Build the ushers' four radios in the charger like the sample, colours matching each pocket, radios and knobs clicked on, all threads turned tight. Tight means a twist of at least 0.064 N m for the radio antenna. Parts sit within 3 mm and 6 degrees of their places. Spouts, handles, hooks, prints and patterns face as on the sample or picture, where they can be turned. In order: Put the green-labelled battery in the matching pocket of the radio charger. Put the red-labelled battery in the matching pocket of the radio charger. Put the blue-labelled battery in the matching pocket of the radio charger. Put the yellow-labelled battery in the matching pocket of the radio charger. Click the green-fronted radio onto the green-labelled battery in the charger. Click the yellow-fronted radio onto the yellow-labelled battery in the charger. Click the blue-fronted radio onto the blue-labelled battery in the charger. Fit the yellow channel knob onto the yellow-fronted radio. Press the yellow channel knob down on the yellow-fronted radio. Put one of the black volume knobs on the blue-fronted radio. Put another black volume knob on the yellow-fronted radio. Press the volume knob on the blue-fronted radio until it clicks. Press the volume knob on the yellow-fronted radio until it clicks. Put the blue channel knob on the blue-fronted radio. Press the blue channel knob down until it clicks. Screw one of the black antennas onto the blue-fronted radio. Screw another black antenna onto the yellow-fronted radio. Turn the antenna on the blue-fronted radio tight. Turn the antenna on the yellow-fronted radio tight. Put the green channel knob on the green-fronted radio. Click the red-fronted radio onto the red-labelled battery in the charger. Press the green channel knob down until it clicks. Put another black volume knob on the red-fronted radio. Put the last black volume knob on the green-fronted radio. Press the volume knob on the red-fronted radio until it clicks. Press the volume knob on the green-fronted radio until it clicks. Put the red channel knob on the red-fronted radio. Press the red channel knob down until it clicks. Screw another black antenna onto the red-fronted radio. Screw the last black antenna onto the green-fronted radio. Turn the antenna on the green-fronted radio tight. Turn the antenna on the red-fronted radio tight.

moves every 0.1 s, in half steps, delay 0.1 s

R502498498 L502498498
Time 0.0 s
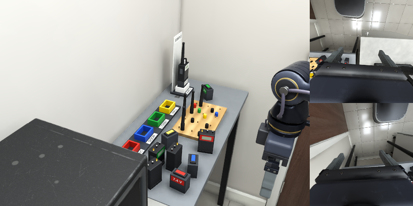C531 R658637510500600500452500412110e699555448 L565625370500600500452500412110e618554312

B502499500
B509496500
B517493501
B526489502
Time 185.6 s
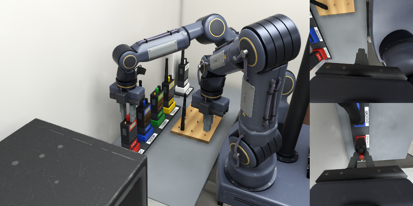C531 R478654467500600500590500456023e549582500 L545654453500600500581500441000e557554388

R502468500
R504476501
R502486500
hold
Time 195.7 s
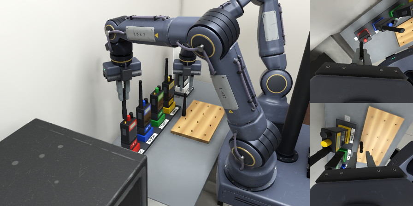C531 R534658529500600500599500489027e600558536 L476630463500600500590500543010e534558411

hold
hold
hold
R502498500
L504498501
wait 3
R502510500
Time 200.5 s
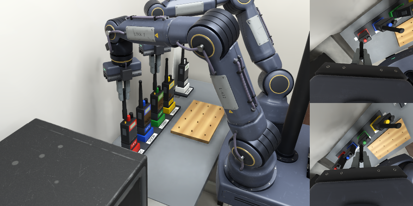C531 R501630514500600500590500543010e577565532 L476630463500600501590500543010e534558411

R502518500 L502516498
R502512500 L502512500
R502510500 L502510500
R502510500 L504510499
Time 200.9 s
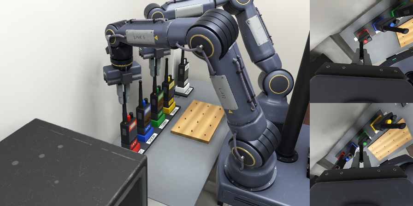C531 R501633514500600500590500543010e577565533 L476633463500600500590500543010e533558411

hold
R502504500
hold
hold
R502504500500542500500 L502502500500544500500
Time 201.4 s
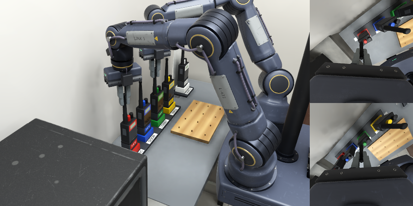C531 R501634514500600500590500543010e577565533 L476634463500600500590500543010e533558411

R502504500500586500500 L502502500500590500500
R502504498500606500500 L502502500500608500500e485508484
R502504498500604500500 L502502498500606500500
R502504498500604500500 L502502498500608500500
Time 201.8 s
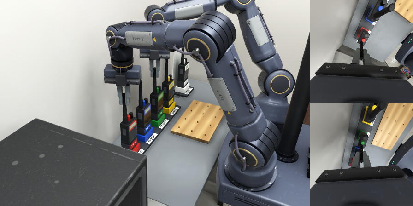C531 R501634514500600500597500474010e577563529 L476634463500600500596500473010e531559409

R502504500500604500500 L502502498500608500500
R502504500500604500500 L502502498500606500500
R502504500500606500500 L502502498500608500500
R502504498502606500500 L502502500500610500500
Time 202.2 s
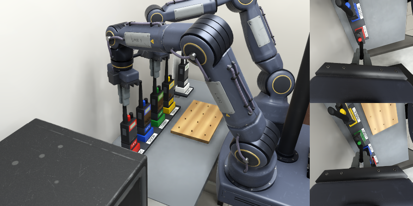C531 R501634514500600500550500414010e578562524 L476634463500600500547500412010e529560407

R502504498502604500500 L502502500500608500500
R502504500500608500500 L502502498500610500500
R500504500500606500500 L502502498500606500500
R502504500500604500500 L502502500500606500500e483512486
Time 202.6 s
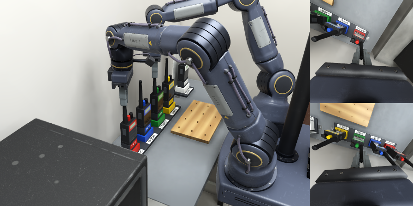C531 R501634514500600500474500403010e578560520 L476634463500600500469500405010e527562405

R502504500500604500500 L502502500500608500500
R502504500502604500500 L502502498500608500500
R502504500502606500500 L502502498500608500500
R502504500500606500500 L502502498500608502500
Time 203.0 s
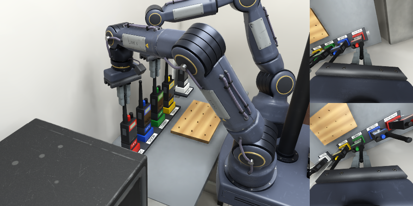C531 R501634514500600500414500450010e578559515 L476634463500600501410500456010e525564402

R502504500500604500500 L502502500500606502500
R502504500502606500500 L502502500498608500500
R502504500502606500500e498498465 L502502500500610500500
R502504500500604500500 L502502498500608502500
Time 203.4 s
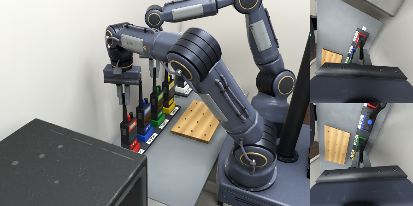C531 R501634514500600500403500526010e577559509 L476634463500600500406500534010e522566400

R502504500502604500500 L502502498500606502500
R502504500502608500500 L502502498500610500500e481518485
R504504501500606500500 L502502498500608500500
R504504501500604500500 L502502500500606502500
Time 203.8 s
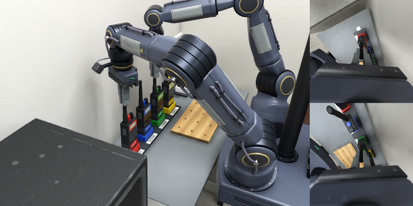C531 R501634514500600500449501586010e577559502 L476634463500600501459500591010e519569397

R502504500502598500500 L502502500500602502500
R502504500502562500500 L502502500500564500500
R502504500500522500500 L500502500500522500500
hold
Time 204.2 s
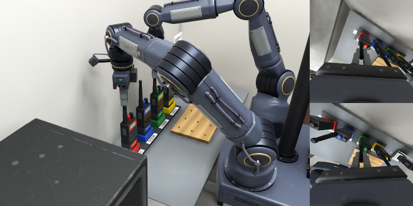C531 R501634514500600500494500600010e576559498 L476634463500600500505500600010e517571396

L502502498
R502504500500500500512 L502502498500500502512
hold
hold
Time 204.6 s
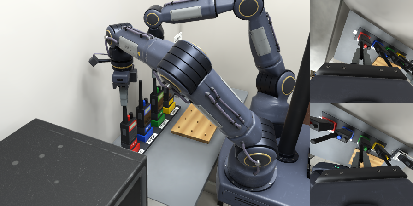C531 R501635514500600500494500600015e576559498 L476634463500600500506500600010e517571396

R502502498
hold
hold
R504498501500494502500 L504498501500494500500
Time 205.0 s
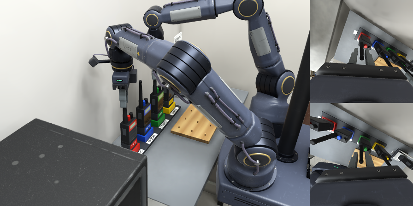C531 R501635514500600500494500600022e576559498 L476635462500600500506500600022e517570396

R504498501500456500500 L502498500500456500500
R504498501500414500500 L502496500500416500500
R502498500500394500500 L504496501500396500500
R504498501500392500500 L504498501500392500500e510490509
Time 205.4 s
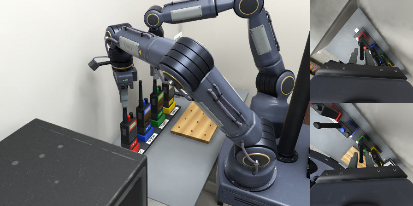C531 R501635514500600500444500583022e577559503 L476635462500600500455500589022e520568398

R504498501500392500500 L502498500500392500500
R502498500500394502500 L502500500500394500500
R502500500500390500500 L504498501500390500500
R504500501500392500500 L504498501500392500500
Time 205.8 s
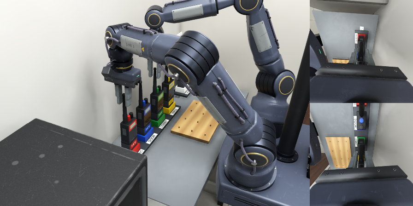C531 R501635514500600500401500516022e578559509 L476635462500600500404500529022e522566400

R502498500500392500500 L502498500500394500500
R502498500500390500500 L502500500500392500500
R502498500500392500500 L502500500500392500500
R504500501500394500500 L502498498500394500500e506496508
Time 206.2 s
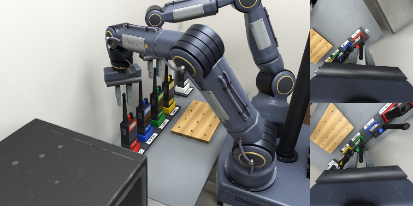C531 R501635514500600500421500439022e578559515 L476635463500600500413500450022e525563403

R504500499500392500500 L502498498500394500500
R502498498500394500500 L502498500500394500500
R502498500500392500500 L504498501500392500500
R502500500500392500500 L502498500500392500500
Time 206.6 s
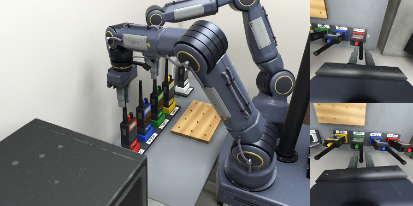C531 R501635514500600500490500401022e578560521 L476635463500600500476500403022e527562405

R502500500500392500500 L502498500500392500500
R502498500500394500500 L502498500500394500500
R502498500500392500500 L504500499500392500500
R502500498500392500500 L502500498500394500500
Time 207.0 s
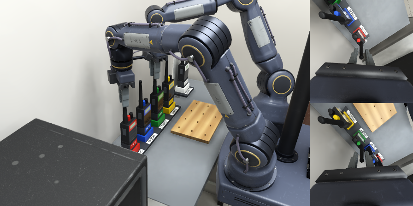C531 R501635514500600500565500424022e578562525 L476635463500600500553500416022e530560407

R502500498500390500500 L502498500500392500500
R502500498500398500500 L502498500500398500500e503496507
R502498500500438500500 L502498500500438500500
L502500498
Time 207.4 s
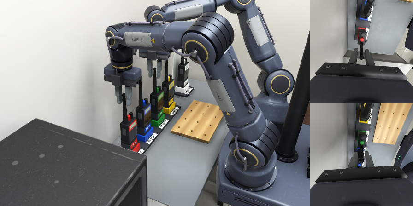C531 R501635514500600500598500482022e577563529 L476635463500600500595500468022e531559409

hold
R504498499500500500478 L502498498500500502478
hold
hold
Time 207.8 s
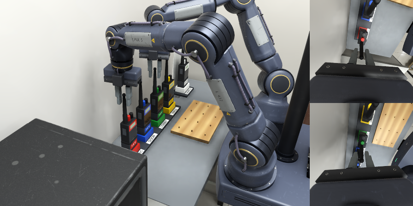C531 R501635514500600500599500484022e577563529 L476635463499600500595500469022e531559409

R502500500
hold
hold
hold
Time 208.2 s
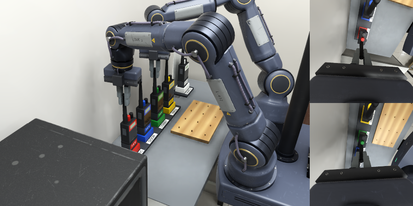C531 R501635514500600500599500484010e577563530 L476635462499600500595500469010e531559409

hold
R502500500500508500500 L502500500500508500500
R502500500500544500500 L502500500500542500500
R502502500500582500500 L502502500500580500500
R502502498502600500500 L502502500500600500500
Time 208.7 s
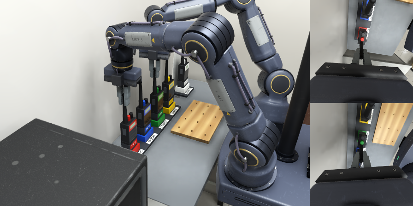C531 R501635514500600500593500462010e577563528 L476635463500600500586500449009e530560408

R502502498502602500500 L502502500500604500500
R502502500500602500500 L504502499500602500500
R502502500500606500500 L504502499500604500500
R502502500500606500500 L502502498500604500500
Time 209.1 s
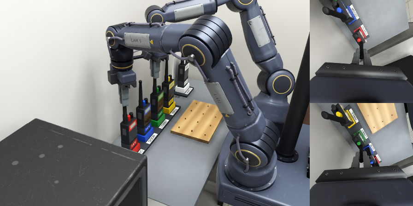C531 R501635514500600500541500409010e578561523 L476635463499600500527500404009e529561406

R502502500500604500500 L502502500498602500500
R502502500500604500500 L502502500498602500500
R502502500502602500500 L502502498498602500500e482512488
R502502500500602500500 L502502498500602500500
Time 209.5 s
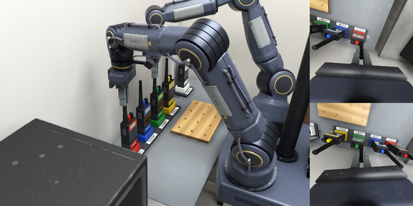C531 R501635514500600500465500406010e578560519 L476635463499600500453500412009e526562404

R502502500500606500500 L503502497500604500500
R502502500502606500500 L502502498498604500500
R502502500502604500500 L502502498498604500500
R502502500500604500500 L502502498498604502500
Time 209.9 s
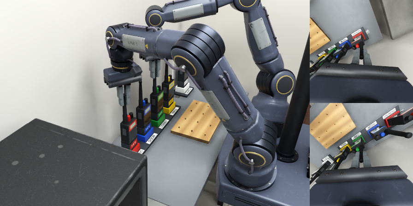C531 R501635514500600500409500458010e578559513 L476635463500600501405500470009e524564401

R502502500500602500500e497500467 L502502498500602502500
R502502500502604500500 L502502498500604502500
R502502498502602500500 L502502498498602502500
R502502500500602500500 L502502498498600502500
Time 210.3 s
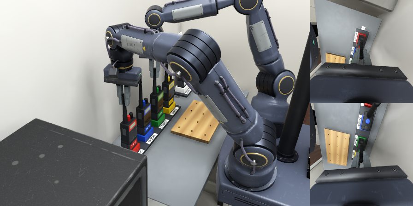C531 R501635514500600500405500532010e577559507 L476635463500600501410500545009e521567399

R502502500500604500500 L500502498500604502500e480516487
R502502500502602500500 L500502498500602502500
R502502498502600500500 L500502498500600502500
R502502500500584500500 L502502500500582502500
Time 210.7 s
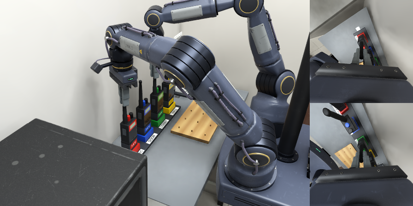C531 R501635514500600500455500589010e577559501 L476635463500600501466500594009e518569397

R502502500500562500500 L500502500500562502500
R502502500500536500500 L500502500500536502500
R502502500500518500500 L500502498500518502500
hold
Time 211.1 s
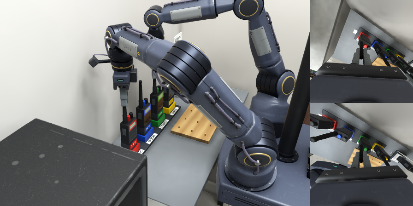C531 R501635514500600500493500600010e576559498 L476635463500600500505500600009e517571396

hold
R502502498502498500512 L502502500500500502512
hold
R502502500500500500500
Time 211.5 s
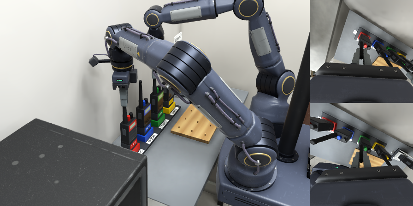C531 R501635514500600500494500600010e576559497 L476635463500600500507500600009e517571396

hold
R504498499500492502500 L502498500500490500500
R504496499500454502500 L502496500500454500500
R504496501500414500500 L504494501500416502500
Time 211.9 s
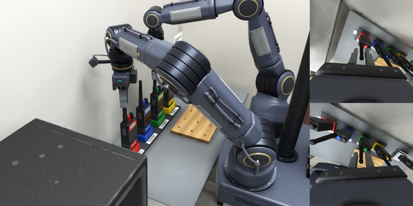C531 R501635514500600500487500599022e577559499 L476635462500600500499500600021e518570396

R502498502500396500500 L504496501500398502500
R502498500500394500500 L502498500500394500500
R502498500500390500500 L502498500502390500500e508492508
R504498501500390500500 L502498500500390500500
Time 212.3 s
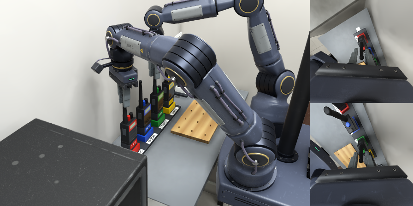C531 R501635514500600500422500562022e577558506 L476635463500600500430500571021e521567398

R504500501500394500500 L504500499500394498500
R502500500500392500500 L502498500500394500500
R502498500500390500500 L502498500500392500500
R504498501500394500500 L502498500500394500500
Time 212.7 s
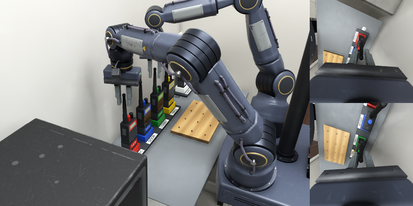C531 R501635514500600500401500485022e578559512 L476635463500600500400500499021e524565401

R504500499500394500500 L504500499500394500500
R502500498500392500500 L504500499500392500500
R502498500500392500500 L502498500500392500500
R502498500500392500500 L502498500500392500500
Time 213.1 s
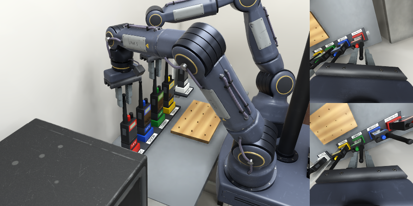C531 R501635514500600500442500418022e578560518 L476635462500600500432500427021e526562404

R502498500500390500500 L502498500500392500500
R502500500500392500500 L502498500500394500500e505496507
R502500500500394500500 L502498500500394500500
R502500498500392500500 L502500498500392500500
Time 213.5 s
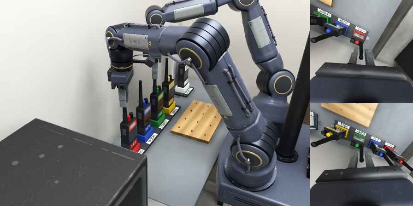C531 R501635514500600500520500402022e578561523 L476635463500600500506500400021e528561406

R504498499500392500500 L502498498500392500500
R504498501500392500500 L504498501500392500500
R502498500500390500500 L502498500500392500500
R500500498500398500500 L502500500500398500500
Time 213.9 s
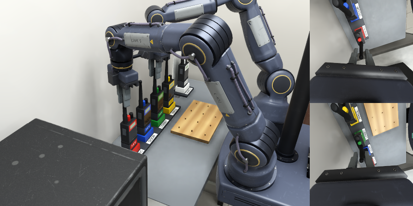C531 R501635514500600500585500447022e577563528 L476635463500600500576500435021e530560408

R502500498500436500500 L502498498500436502500
hold
L502498498500498500500
R502498500500500500478 L502500500500500500478
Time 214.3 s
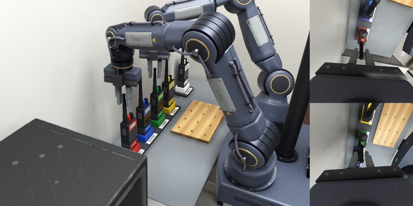C531 R501635514500600500599500483022e577563529 L476635463500600500595500469021e531559409

L502500500
hold
hold
hold
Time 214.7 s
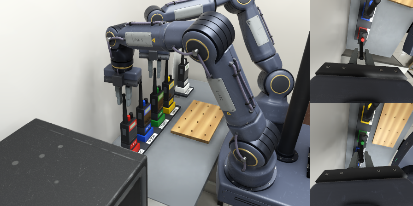C531 R501635514500600500599500484010e577563529 L476635463500600500595500469010e531559409

hold
R502498498500508500500 L502498498500506500500
R502500498500544500500 L502500498500542500500
R502500498500580500500 L502500498500582500500
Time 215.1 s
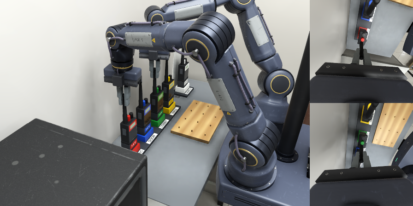C531 R501635514500600500597500477010e577563529 L476635463500600500593500463010e531559409

R502500498500598500500 L502500498500598500500e485510486
R502500500500602500500 L502500500500600500500
R502500500500604500500 L502500500500604500500
R502500500500604500500 L502500500500604500500
